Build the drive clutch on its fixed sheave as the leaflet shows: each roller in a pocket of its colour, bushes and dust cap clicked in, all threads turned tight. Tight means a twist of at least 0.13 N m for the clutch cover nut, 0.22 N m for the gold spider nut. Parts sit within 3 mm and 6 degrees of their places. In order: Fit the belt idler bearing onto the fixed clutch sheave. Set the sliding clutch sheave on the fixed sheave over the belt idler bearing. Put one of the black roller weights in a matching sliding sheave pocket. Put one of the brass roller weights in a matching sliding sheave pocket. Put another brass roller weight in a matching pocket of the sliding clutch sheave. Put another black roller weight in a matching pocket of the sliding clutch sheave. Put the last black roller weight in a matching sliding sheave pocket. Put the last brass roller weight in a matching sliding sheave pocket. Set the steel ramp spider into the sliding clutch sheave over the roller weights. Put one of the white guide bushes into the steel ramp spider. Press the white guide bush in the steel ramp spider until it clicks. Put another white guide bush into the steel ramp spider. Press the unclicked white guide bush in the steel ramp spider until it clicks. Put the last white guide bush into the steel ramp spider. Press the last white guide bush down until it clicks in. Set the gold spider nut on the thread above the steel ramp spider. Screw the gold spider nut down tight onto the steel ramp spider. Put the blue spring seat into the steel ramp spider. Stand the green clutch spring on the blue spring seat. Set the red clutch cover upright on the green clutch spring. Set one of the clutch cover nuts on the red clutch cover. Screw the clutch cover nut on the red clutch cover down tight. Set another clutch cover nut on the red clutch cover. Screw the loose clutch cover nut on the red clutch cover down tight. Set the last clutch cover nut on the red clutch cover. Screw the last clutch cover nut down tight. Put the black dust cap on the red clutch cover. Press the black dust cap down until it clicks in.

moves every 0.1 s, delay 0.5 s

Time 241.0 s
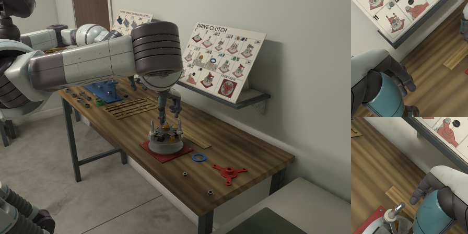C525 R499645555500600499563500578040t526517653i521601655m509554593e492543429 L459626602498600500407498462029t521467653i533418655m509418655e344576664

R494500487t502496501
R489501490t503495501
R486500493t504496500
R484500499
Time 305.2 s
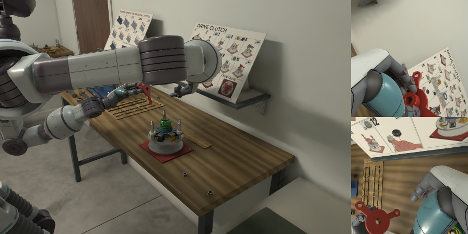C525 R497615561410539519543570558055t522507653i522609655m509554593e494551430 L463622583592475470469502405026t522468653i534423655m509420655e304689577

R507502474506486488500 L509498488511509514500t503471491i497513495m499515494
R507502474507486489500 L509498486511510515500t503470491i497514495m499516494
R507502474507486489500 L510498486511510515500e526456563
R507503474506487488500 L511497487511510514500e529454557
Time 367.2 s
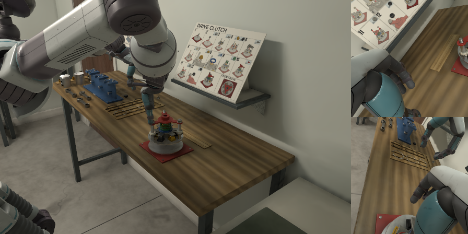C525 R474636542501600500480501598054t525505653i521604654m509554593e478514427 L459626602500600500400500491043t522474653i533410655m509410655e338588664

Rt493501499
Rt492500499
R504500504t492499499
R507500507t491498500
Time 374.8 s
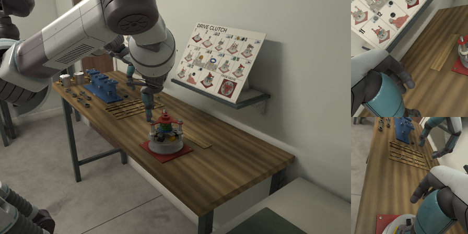C525 R474635539500600499482501598037t521522653i521604654m509554593e477515421 L459626602500600500400500491043t522474653i533410655m509410655e338588664

hold
hold
R502500498
R502500498
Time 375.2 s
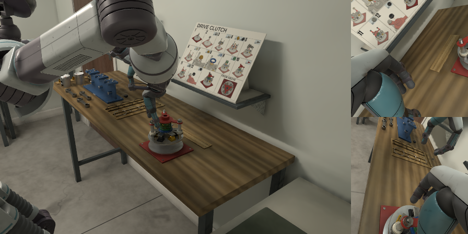C525 R477636533500600500480500598053t514506652i521604654m509554593e477520414 L460626601500600500400500491043t522474653i533410655m509410655e338587664

hold
hold
hold
hold
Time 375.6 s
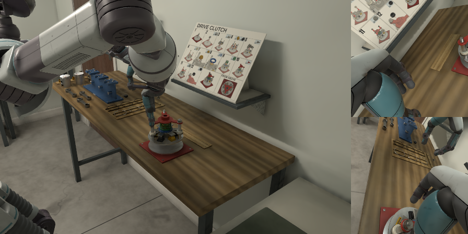C525 R476636534500600500480500598047t521511653i521604654m509554593e476520415 L459626602500600500400500491043t522474653i533410655m509410655e338588664

R501501500500493500500t500501499i500497495
R502501500500487500500t501505493i502493489
R503501500500484500500t502509485i503491484
R503500500500483500500t503510482i503491486
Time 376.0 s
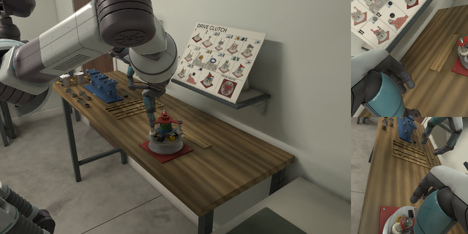C525 R477636533500600500480500598047t521511653i521604654m509554593e476520414 L459626602500600500400500491043t522474653i533410655m509410655e338588664

R502502501500483501500t502508487i502491492
R501504501500483501500t500508493i501491497
R501507501500483500500t500509498i501494499
R502509501500483500500t500503500i500499499
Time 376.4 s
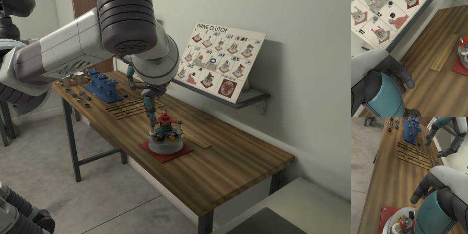C525 R477636533501600500469501595040t522515650i522598646m509554593e479529411 L459626602500600500400500491043t522474653i533410655m509410655e338588664

R501510501500484500500t500498499i500499499m500500499
R501510500500485500500t500498500i500499500m500501500
R501506500499490500500t500503500i500498501
Rt500504500m500500501
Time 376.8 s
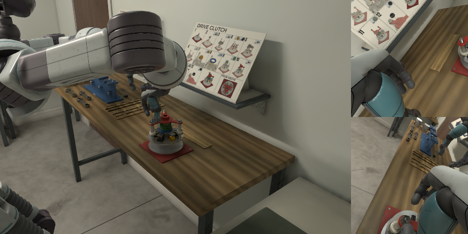C525 R478637534500600500447500585023t524527634i525586635m509554593e483538412 L459626602500600500400500491043t522474653i533410655m509410655e338588664

Rt500505500i500499500
Rt500501499i500497499m500500499
Rt500499500i500499500m499500500
Rt500499500
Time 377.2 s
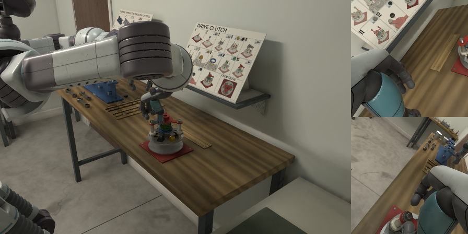C525 R478641534501600501429500571021t524528633i525584635m509554592e487542417 L459626602500600500400500491043t522474653i533410655m509410655e338588664

Rt500501500i500501500m500500501
R500501501
hold
hold
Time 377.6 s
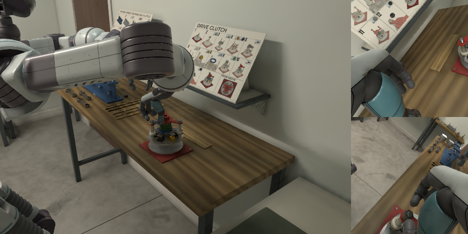C525 R478641534501600500428501570016t524532633i526582635m509555592e487541417 L459626602500600500400500491043t522474653i533410655m509410655e338588664

hold
hold
Re501508497
Re501513493
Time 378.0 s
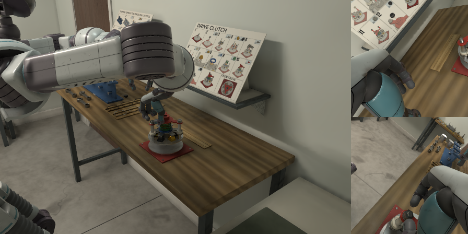C525 R478642534501600500428501570016t524533633i526583635m509554593e487541417 L459626602500600500400500491043t522474653i533410655m509410655e338588664

Re501515492
R499500499t500503500i500497500
Rt500505500i500495500
hold
R499501500t500499500i500495500
R499500500t500498500i500495500
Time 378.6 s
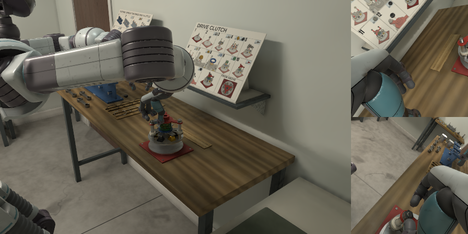C525 R478641534501600500428501570016t524533633i526583635m509554593e487545416 L459626602500600500400500491043t522474653i533410655m509410655e338588664

hold
Ri501495500
Ri501495500
R500500500500504500500i500495500
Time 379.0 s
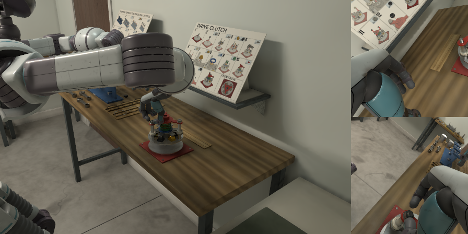C525 R478641534501600500428501570011t524535633i526578635m509554593e487546415 L459626602500600500400500491043t522474653i533410655m509410655e338588664

R501500500501511500500i500495500
R501500500501516500500i500495500
R501500499500519500500t501504499i501497499m500500499
R501500499500519500500t501505498i501498498m500500498
